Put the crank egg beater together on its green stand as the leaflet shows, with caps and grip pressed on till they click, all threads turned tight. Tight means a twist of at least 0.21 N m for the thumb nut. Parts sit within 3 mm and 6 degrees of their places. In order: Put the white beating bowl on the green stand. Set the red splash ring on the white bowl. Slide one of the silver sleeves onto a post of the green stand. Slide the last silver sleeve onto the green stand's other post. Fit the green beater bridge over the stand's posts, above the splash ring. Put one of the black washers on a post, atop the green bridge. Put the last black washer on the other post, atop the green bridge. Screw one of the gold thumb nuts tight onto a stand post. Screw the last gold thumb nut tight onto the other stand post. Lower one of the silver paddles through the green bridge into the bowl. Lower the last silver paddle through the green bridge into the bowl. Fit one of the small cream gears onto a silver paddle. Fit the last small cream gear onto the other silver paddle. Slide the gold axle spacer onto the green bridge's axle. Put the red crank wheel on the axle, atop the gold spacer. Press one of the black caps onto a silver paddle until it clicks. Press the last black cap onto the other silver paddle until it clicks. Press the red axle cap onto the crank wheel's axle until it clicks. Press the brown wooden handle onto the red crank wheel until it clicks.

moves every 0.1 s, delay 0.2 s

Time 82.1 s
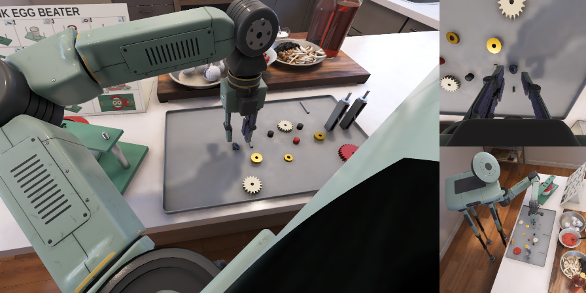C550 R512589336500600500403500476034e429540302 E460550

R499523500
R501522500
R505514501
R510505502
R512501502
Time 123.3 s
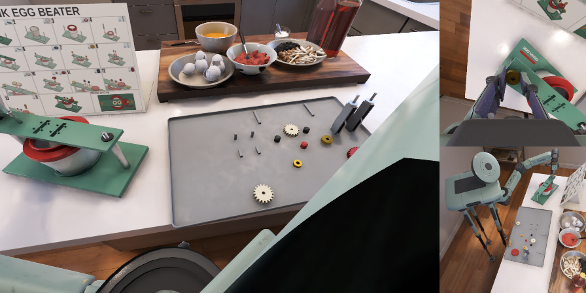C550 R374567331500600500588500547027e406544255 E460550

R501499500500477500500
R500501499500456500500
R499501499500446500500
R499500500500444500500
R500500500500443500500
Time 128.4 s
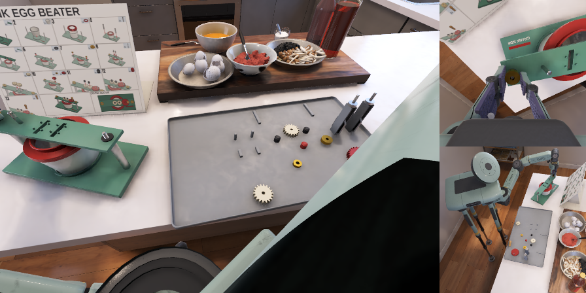C550 R374567331500600500580500440027e410534253 E460550

R501501501500557499500
R501501501500558499500
R501500501500558500500
R501500500500557500500
R501500500500557500500
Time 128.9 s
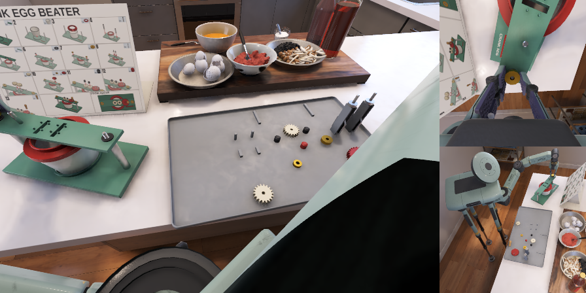C550 R374567331500600500490500401027e408538253 E460550

R502500500500557499500
R502500500499557499500
R502500500499557500500
R502500500500557500500
R502500500500558500500e499500501
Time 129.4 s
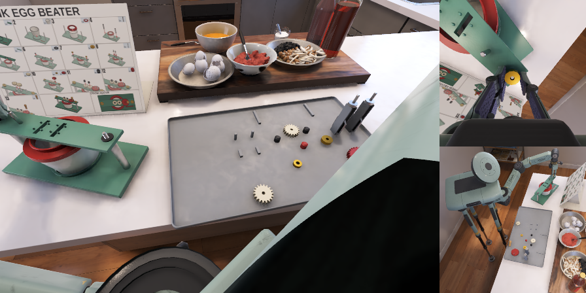C550 R374567331500600500410500457027e407541254 E460550

R502500499499558500500
R501500499499558500500
R501500499499557500500
R501500499499558499500e500501500
R501500499499557499500e503494498
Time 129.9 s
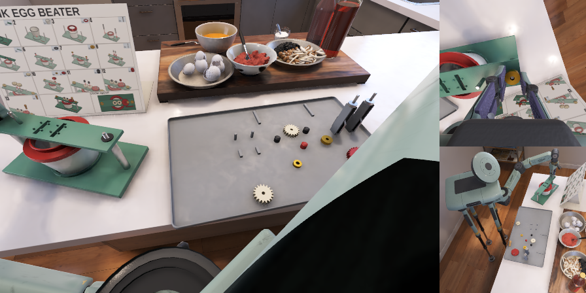C550 R374567331499600500417499556027e406543254 E460550

R501500499499557500500
R501500499499557500500
R500500499499557500500
R500499499500556500500e501496499
R500499499500556500500
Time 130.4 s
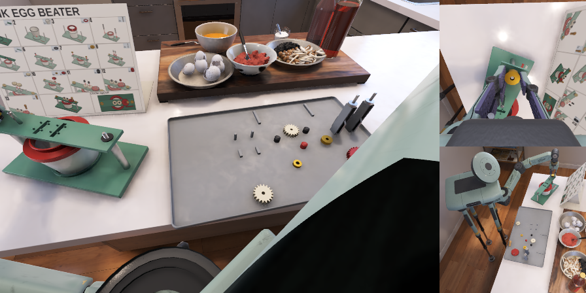C550 R375567331500600500506500600027e406543254 E460550

R500499499500557500500
R500499500499554500500
R500499500499534500500
R500499500500514500500
hold
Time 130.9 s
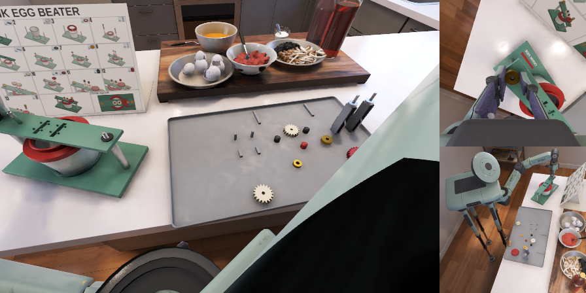C550 R375567331500600500586500551027e406543255 E460550

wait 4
R500498500
hold
hold
R500498500500500500511
hold
hold
hold
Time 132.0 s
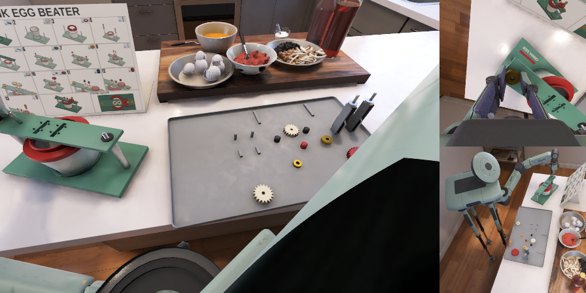C550 R375567331500600500588500547030e406543255 E460550

hold
hold
R500501500500487500500
R500501500500466500500
R500501500500449500500
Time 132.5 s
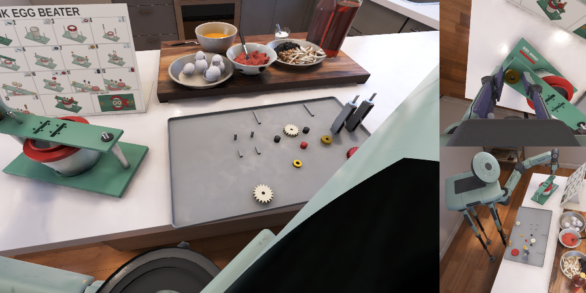C550 R375567331500600500585500552038e406543255 E460550

R500501500500445500500
R499500500500443500500e504490497
R499500500500443500500
R500499499500444500500
R500500500500444500500
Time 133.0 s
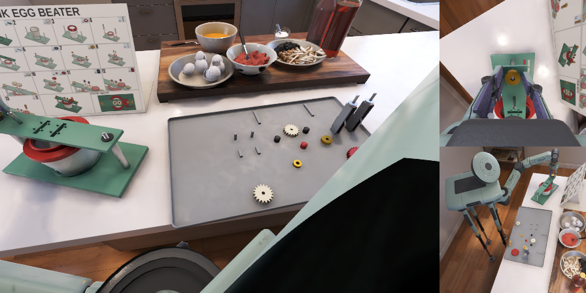C550 R374568331500600500504500600038e408539254 E460550

R500500499500443500500
R500500499500442500500
R500499499500444501500
R500500499500444500500
R500500499501444500500
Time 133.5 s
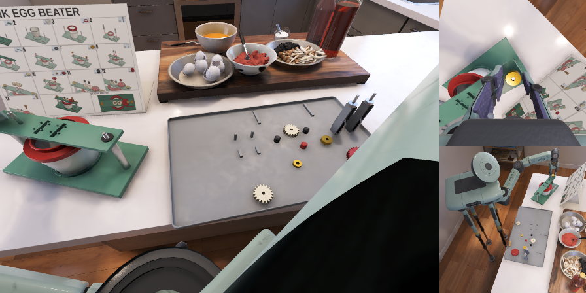C550 R374567330500600500417500555038e409535253 E460550

R501500499501443500500
R502500499500443500500
R502499500500444500500e502496500
R501500500500442500500
R501500501500444500500e500500500
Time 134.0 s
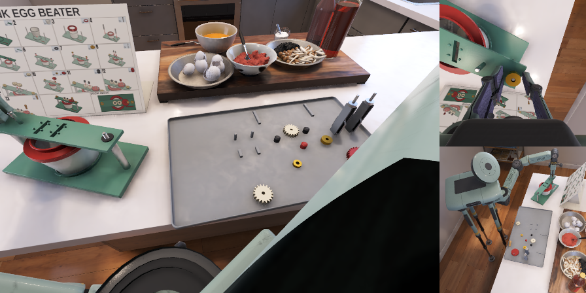C550 R375567330500600500410500457038e411532251 E460550

R502500501500443500500e499502501
R502500502500443500500
R501500502500444500500e499502502
R501499502500443500500
R500501502500443500500e501498502
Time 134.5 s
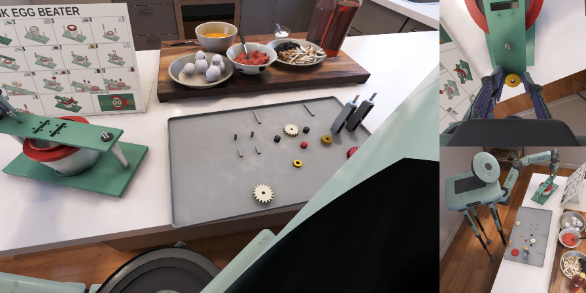C550 R376567331500600500490500400038e412531252 E460550

R500500502500443500500e499502503
R499500503500444500500
R498500502500443500500e500500503
R498500501500443500500e499502503
R498500501500443500500
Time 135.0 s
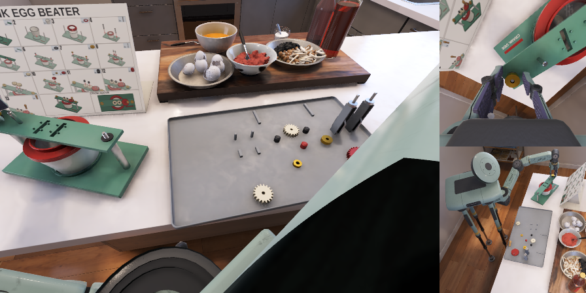C550 R375567332500600500580500440038e412531253 E460550

R498500501500455500500
R499499501500478500500
R500500500500493500479
hold
hold
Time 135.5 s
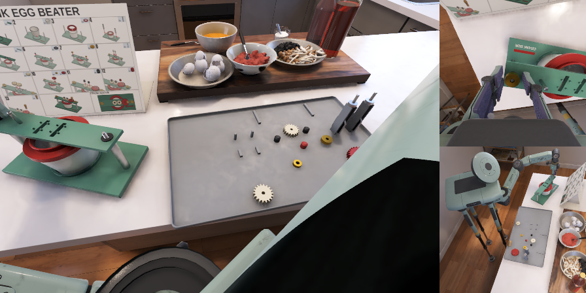C550 R375567332500600500600500498037e412530254 E460550

hold
hold
hold
hold
hold
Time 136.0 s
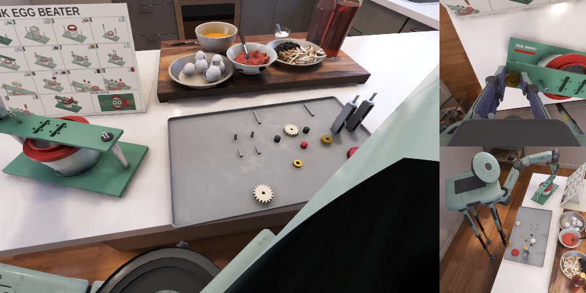C550 R375567332500600500600500498028e412530254 E460550

hold
hold
R502500501500523500500
R503500500500546500500
R503499500501557500500
R503499499501557500500
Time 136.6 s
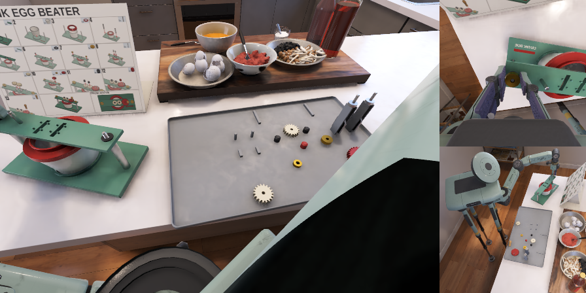C550 R375567332500600499597500477027e412532254 E460550

R503499499500558500500
R503499498500558500500
R503499498500557499500
R502499498500558499500
R502499497500558499500
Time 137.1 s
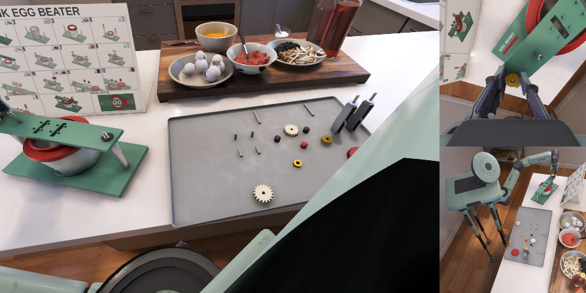C550 R376567331499600500531500405027e409536252 E460550

R501499497500557500500
R501499497500558500500
R500499497500558500500
R500499498499558500500
R499499498499558500500
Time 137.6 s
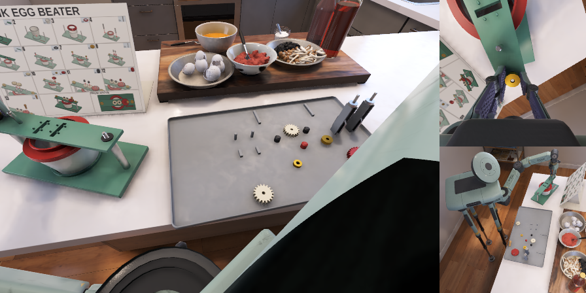C550 R375567330499600501434500425027e407540252 E460550

R499499498499558500500
R499499499499558500500e500499501
R498499499499558500500
R498499500500558500500
R498499500500558500500
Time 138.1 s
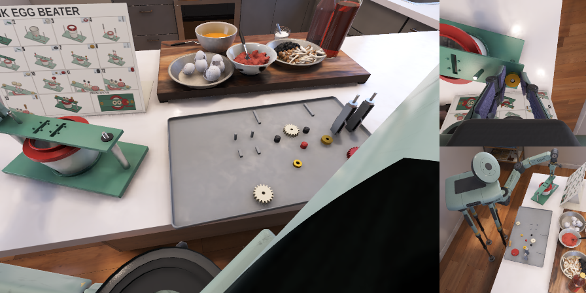C550 R374568330500600500402499518027e407542253 E460550

R499499501499558500500e502496503
R499498501499557500500
R499498502499556500500
R499498502500557500500
R500498502500557500500
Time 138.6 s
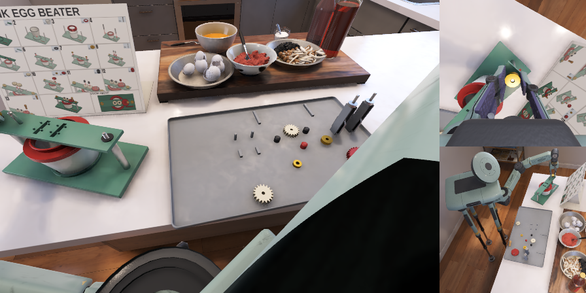C550 R373568330500600500465500594027e406543254 E460550

R500498502500557500500e502494503
R501498502500556500500
R501498502500556500500
R501498502500554500500
R501498502500534500500
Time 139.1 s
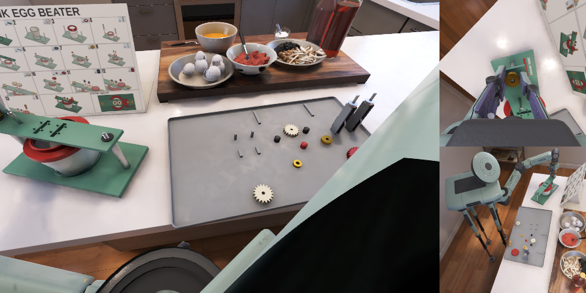C550 R373568331500600500562500578027e406543256 E460550

hold
R500498501
hold
R500498501501500500511
hold
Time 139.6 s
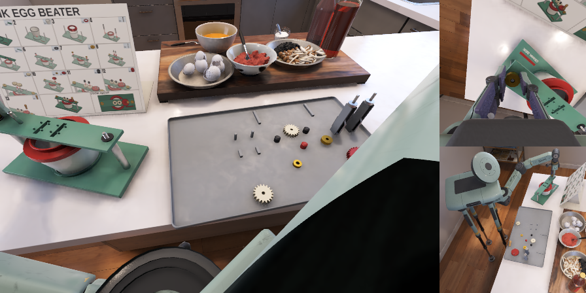C550 R374568332500600500588500547027e406544256 E460550

R500498500500500500500
hold
R500501500500496500500
R499502500500478500500
R499502499500458500500
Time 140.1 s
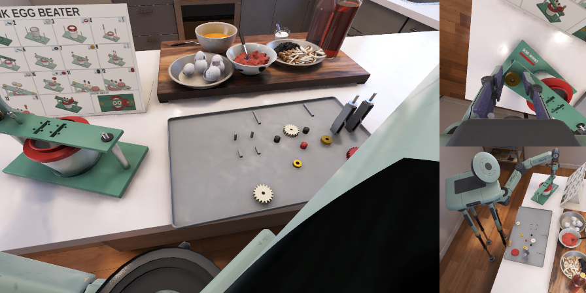C550 R374567332500600500588500547038e406543256 E460550

R498501498500448500500e503491495
R498500497500447500500
R499499497500445500500
R500500497500446500500
R500500497500445500500
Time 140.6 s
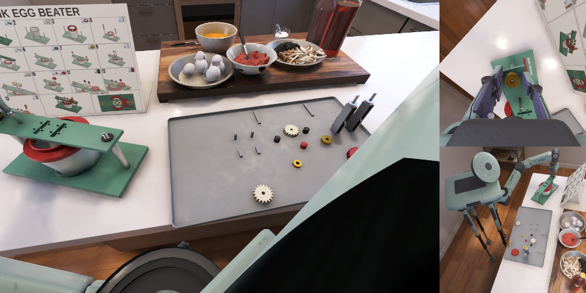C550 R373568331500600500529500596038e407540255 E460550

R500499497500445500500
R501500498500446500500
R502500498500446500500
R502500498500446500500
R502500498500445500500
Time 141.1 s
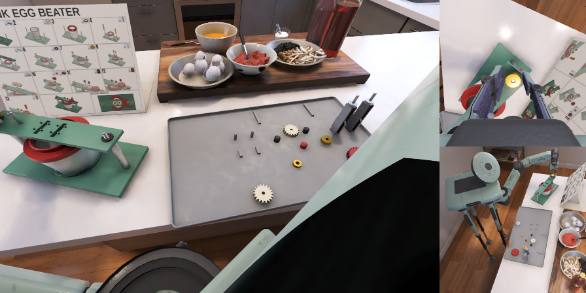C550 R373568330500600500437500577038e409537252 E460550

R502500499500447500500
R503499500500446500500
R503499500500446500500
R503500500500450500500
R501501500500469500500e501499498
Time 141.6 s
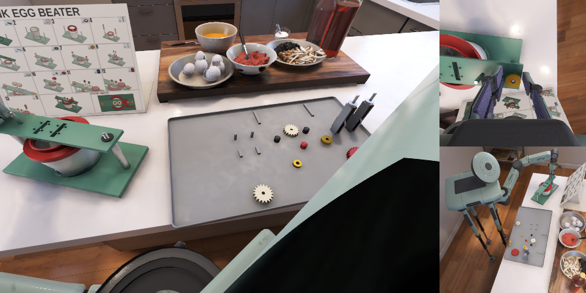C550 R375568329500600500401500489038e411532251 E460550

R500500500500487500479
hold
hold
hold
hold
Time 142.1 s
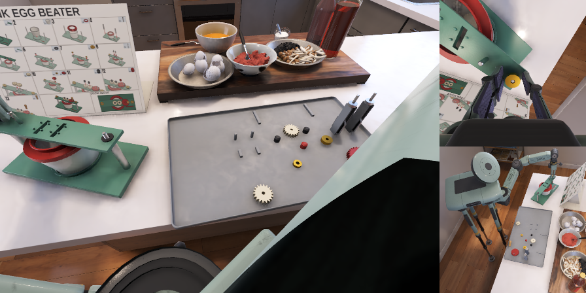C550 R375568329500600500412500453032e411532251 E460550

hold
hold
hold
hold
hold
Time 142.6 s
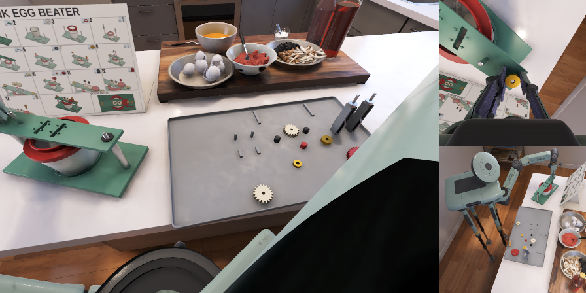C550 R375568329500600500412500453027e411532251 E460550

R499500500500521500500
R498500500500541500500
R498500500500550500500
R498499500500550500500
R498499501500551500500
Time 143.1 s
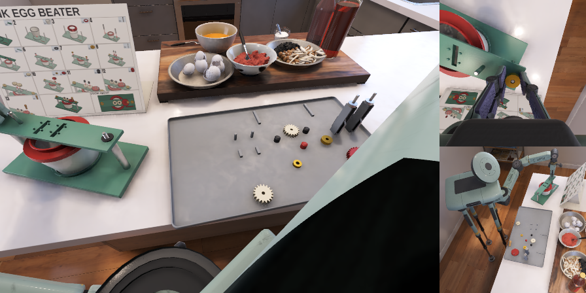C550 R374568329500600500400500498026e410534251 E460550

R498499501500551500500
R499499502500551499500
R499499502500552499500
R500499502500551499500
R500499502500551500500
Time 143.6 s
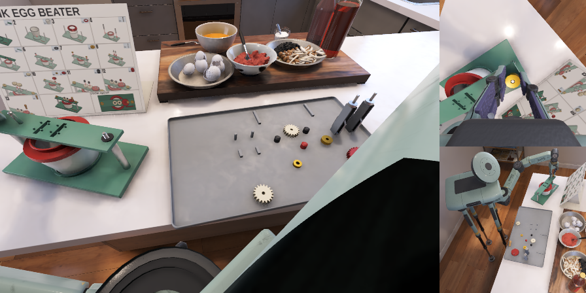C550 R373568330500600500439500579026e408539253 E460550

R501499502500551500500
R501499503500551500500
R502499503500552499500
R502499502500549499500
R502499501500532500500
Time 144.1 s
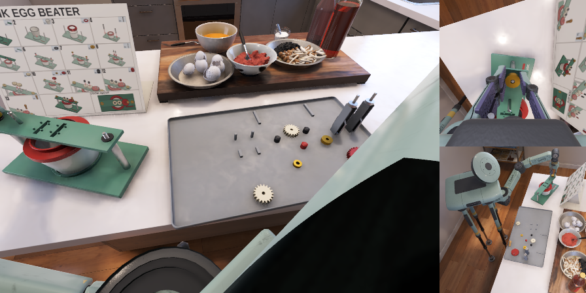C550 R373568331500600500526500597026e407542255 E460550

hold
R501499500500504500500
hold
R501499500500502500511
hold
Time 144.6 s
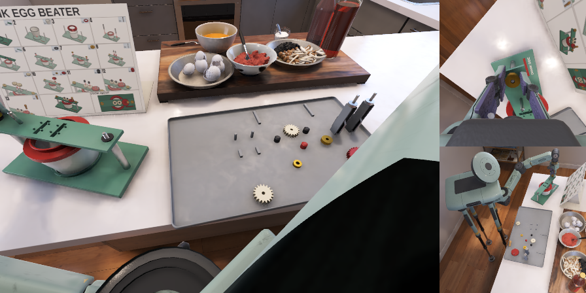C550 R373568331500600500550500586027e407543255 E460550

hold
hold
R499499500
R500490500
R504480500500499500503
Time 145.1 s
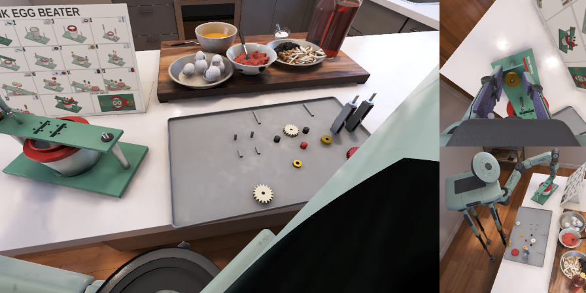C550 R373568331500600500552500585039e407542255 E460550

R522475501500494500500
R541477502500489500500
R556485502500485500500
R564495502500483499500
R566501502499482499500
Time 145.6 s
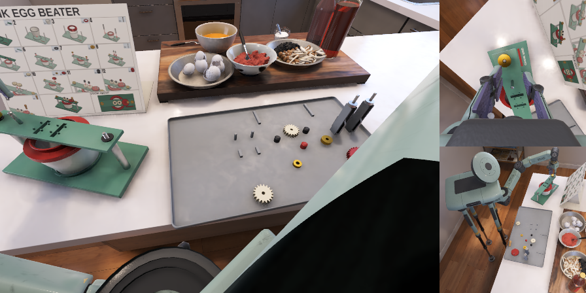C550 R388557332499600501540500592042e409536254 E460550

R566503503499482499500
R568505503500482499500e507486496
R566506503500482499500
R566506502500482499500e507489505
R567505503500482499500e504496514
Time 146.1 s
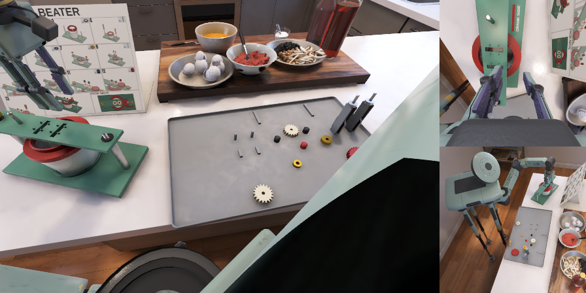C550 R422559334499600500509500600042e412530251 E460550

R566505503500483498500e501504522
R568506503500482498500e503502527
R566506503500482499500e505501531
R567505503500482499500e508501536
R568505503500482499500e511503541
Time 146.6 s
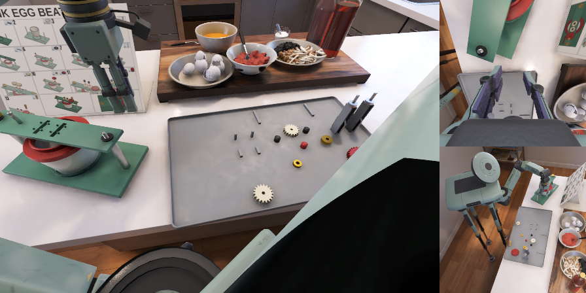C550 R457562336499600500476500597042e415529262 E460550

R566506503500482499500e515503544
R567506503500482499500e519504548
R566505503501483499500e524506550
R566505503501483499500e529507552
R567505503500482499500e535502548
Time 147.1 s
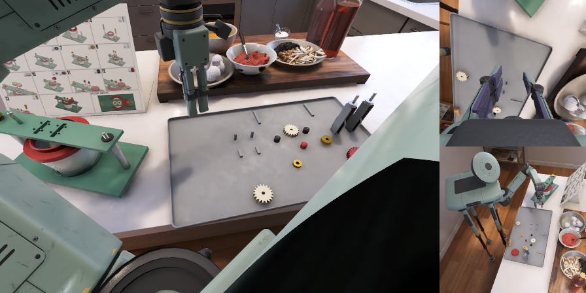C550 R492564338499600500447500585042e424530286 E460550

R565505503500482499500e540501545
R565506503500483500500e545506545
R566506503500483499500e549507542
R566506503501482499500e552505536
R567505503501482499500e555499529
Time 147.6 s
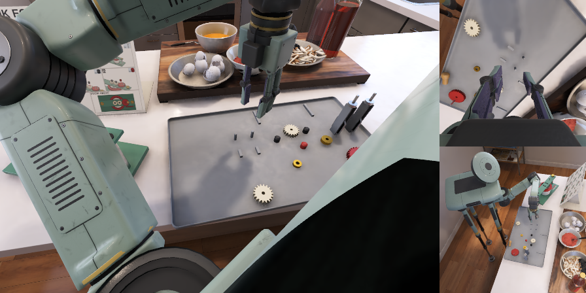C550 R527567340499600499423500564042e446532310 E460550

R566505503501482499500e558503526
R567505504501482499500e560503521
R565507504500483499500e560500514
R560510503501484499500e555505512
R553517503501486499500e549514512
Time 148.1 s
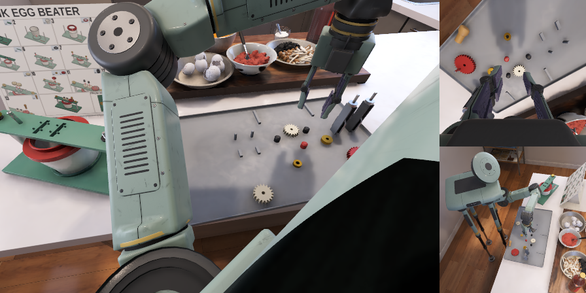C550 R561570342499600499407500536042e476532323 E460550

R534531503501491499500e528520511
R514541502501496499500e506521510
R501537502
R499528501
R500514501
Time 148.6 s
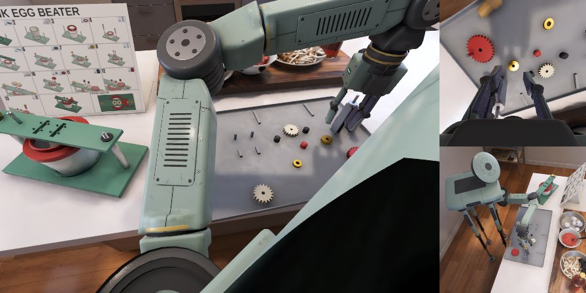C550 R576585342500600500403500522042e489541329 E460550

hold
hold
R500500500
hold
hold
R500501500
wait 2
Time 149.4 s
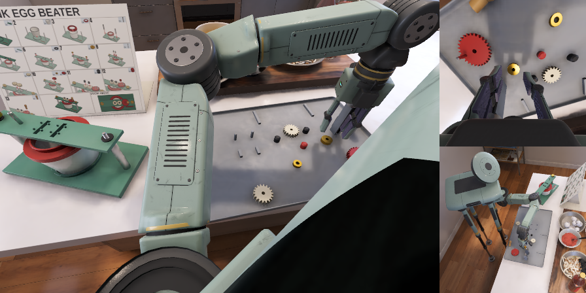C550 R576589343500600500403500522042e488543329 E460550

hold
R500500500500503500500
R500501500500506500500
R500501500500508500500
R500501500500510500500
R500501500500512500500
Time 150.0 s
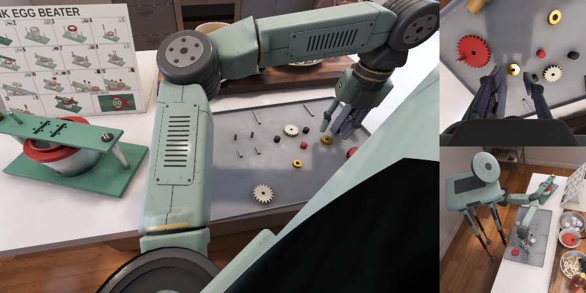C550 R576589343500600500404500529042e488543330 E460550

R500501500500512500500
R500501500500512500500
R500501500500512500500
R500502500500512500500
R500502500500512500500
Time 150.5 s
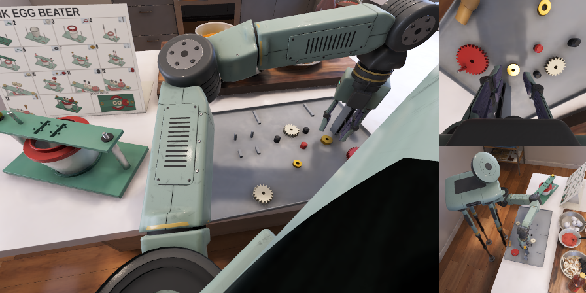C550 R576590343500600500413500549041e488545330 E460550

R499501500500513501500
R499501500500513501500
R500501500500512500500
R500501500500512500500
R500501500500512500500
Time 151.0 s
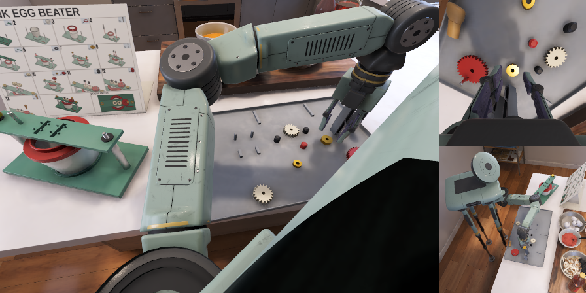C550 R576590343500600500426500568042e488546331 E460550

R500502500500512500500
R500502500500512500500
R500501500500512500500
R500501500500512500500
R500501500500512500500
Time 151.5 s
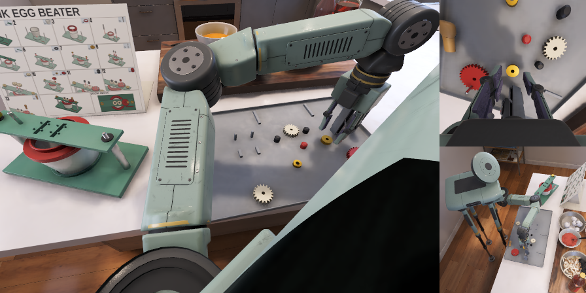C550 R576591343500600500443500582042e488548331 E460550

R500501500500512500500
R500501500500513500500
R500501500500512500500
R499501500500512500500
R499501500500512500500
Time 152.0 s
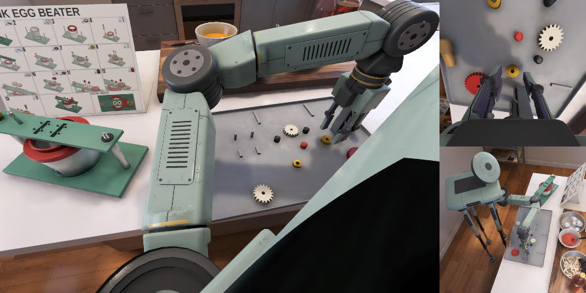C550 R576592343500600500462500593041e488550332 E460550

R500502500500512500500
R500504500500512500500
R500507500500511500500
R500514500500507500500
R500518500
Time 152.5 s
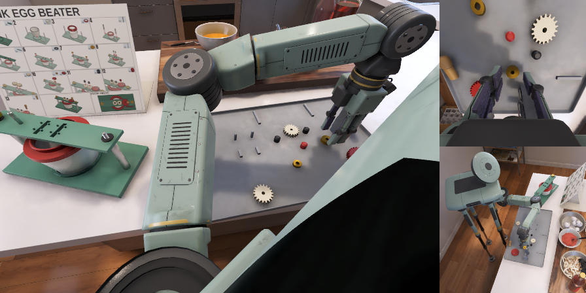C550 R576593343500600500483500599042e488552332 E460550

R500514500
R500506500500500500500
hold
hold
R500500500500500500460
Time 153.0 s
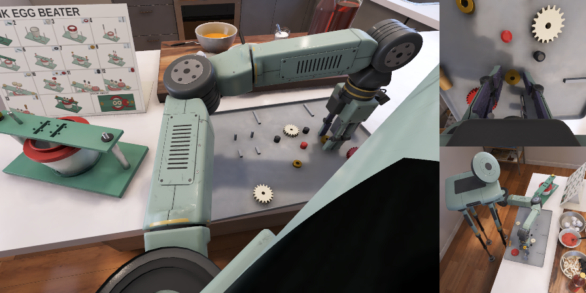C550 R576599343500600500486500599042e487554333 E460550

R500500500500500500460
R500500500500500500460
hold
hold
hold
hold
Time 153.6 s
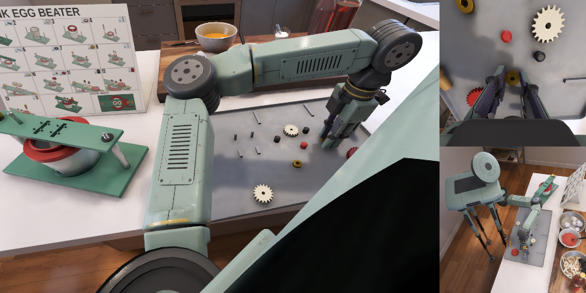C550 R576599343500600500486500599027e487554333 E460550

hold
hold
hold
R499490500500499500500e501500500
R496481499500496500500e498494498
R484479497500487500500
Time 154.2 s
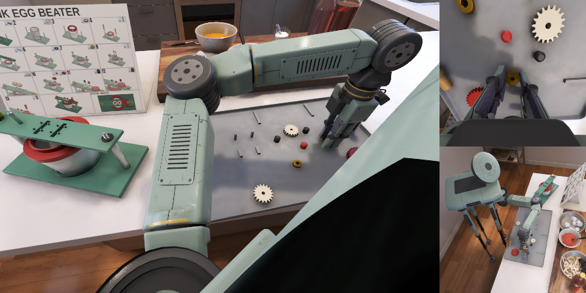C550 R576599343500600500486500599027e488554333 E460550

R471483495500477500500
R462486494499470500500
R460489494499468500500
R460490494500467500500
R460490494500467501500
